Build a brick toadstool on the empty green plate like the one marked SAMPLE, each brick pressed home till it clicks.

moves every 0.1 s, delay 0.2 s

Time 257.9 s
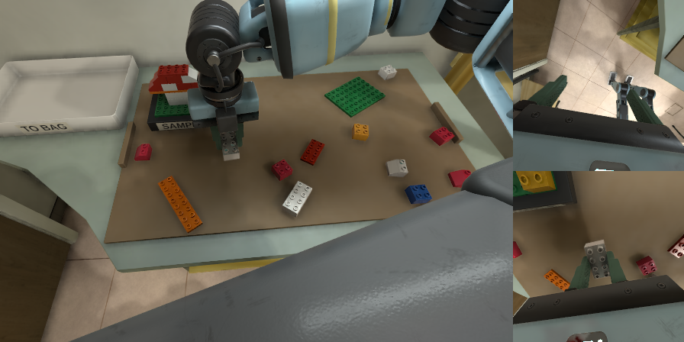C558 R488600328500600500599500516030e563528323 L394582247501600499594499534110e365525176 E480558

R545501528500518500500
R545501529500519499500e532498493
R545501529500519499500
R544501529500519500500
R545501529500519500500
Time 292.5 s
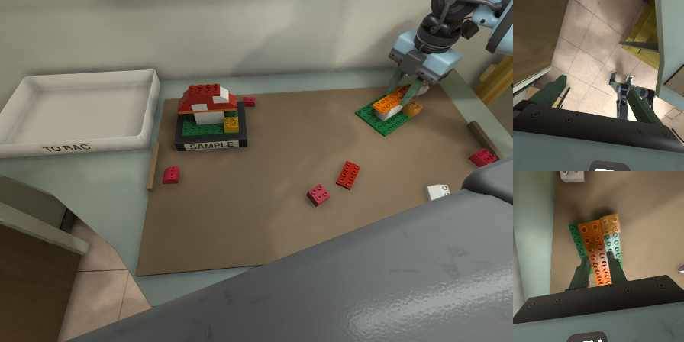C558 R582600360500600500557500418031e624536297 L394583248501600499594499534110e365525176 E480558

R502502500
R500504500
R500511500
R500519500
R500523500
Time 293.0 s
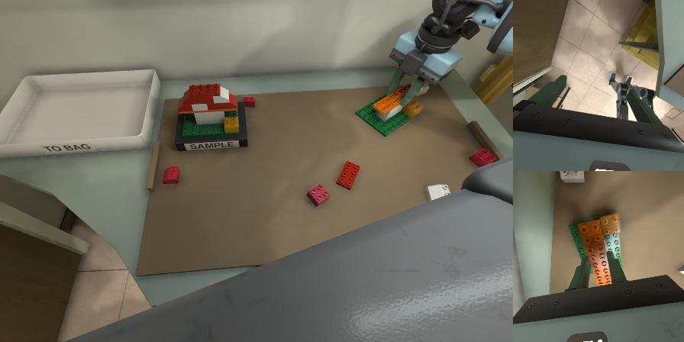C558 R582600361500600500557500418031e624536297 L394583248501600500594499534110e365525177 E480558

hold
R500510500
R500498500
R500496500e501495499
R500496500
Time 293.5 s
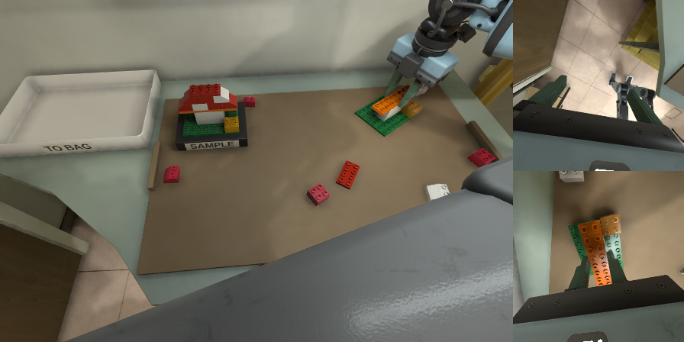C558 R582601361500600501557501418031e624537297 L394583248501600500594499534110e365525177 E480558

hold
hold
hold
R500502500
R500504500500500500511
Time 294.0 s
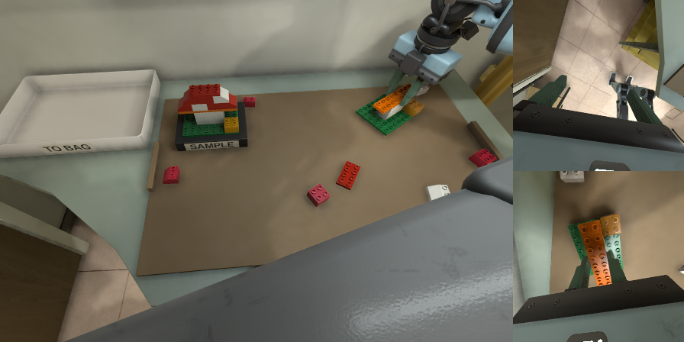C558 R582600360500600500557500418031e624535297 L393583248501600499594499534110e365525176 E480558

hold
R500501500
hold
R500499500
R501492499
R504485496500501500500
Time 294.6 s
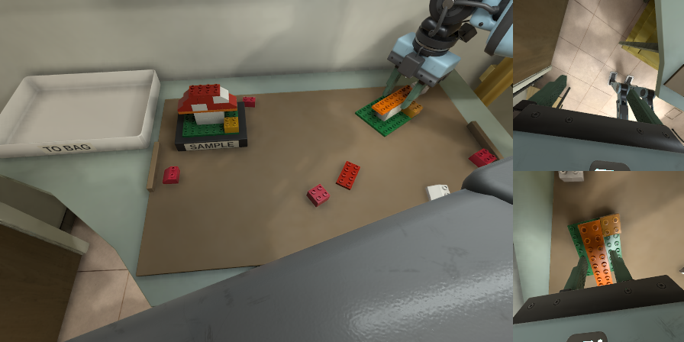C558 R582601360500600500557500418042e624536297 L393583248501600499594499534110e365525176 E480558

R515483487500502500500
R526486479500503500508
R535493472500503500500
R540500467500503500500
R542503465500503500500
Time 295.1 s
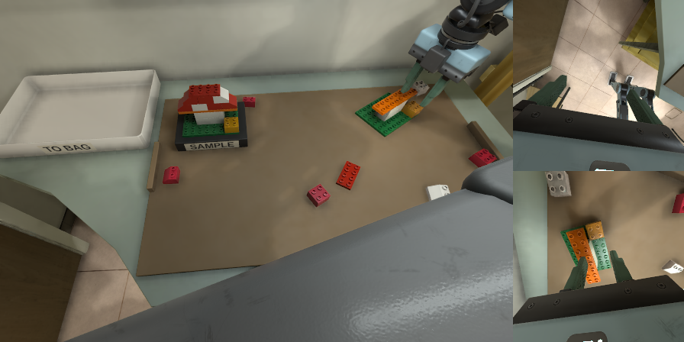C558 R590594354500600500555500416048e629535291 L394583248501600499594499534110e365525176 E480558

R542506465500504499500
R542508466500504499500
R541508467499503500500e513513456
R536509470499503500500
R529510475
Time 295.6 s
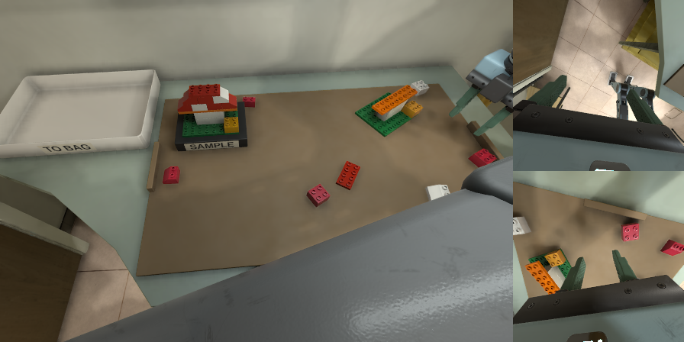C558 R612597335500600501549500413050e642541267 L393583248501600500594499534110e365525176 E480558

R521510483500502500500
R513508490
R506505495
hold
hold
